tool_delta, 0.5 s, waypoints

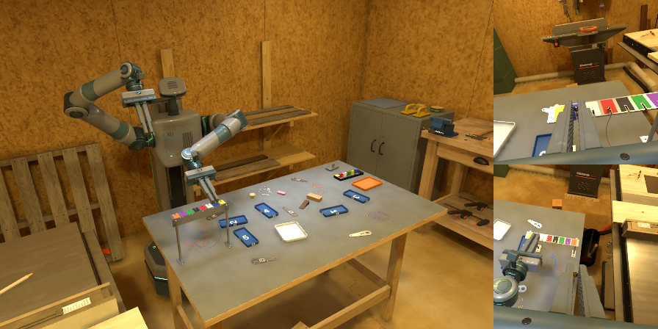R -404 417 1338, 29 82 -50, -86 0 -51, 9. L -154 693 1261, 46 41 -79, -86 0 -51, 9. Base. Camera 909, -1 39 92, 100 3 0

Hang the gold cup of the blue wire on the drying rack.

R500500500500500500497 L498500503500500500497 B500500500
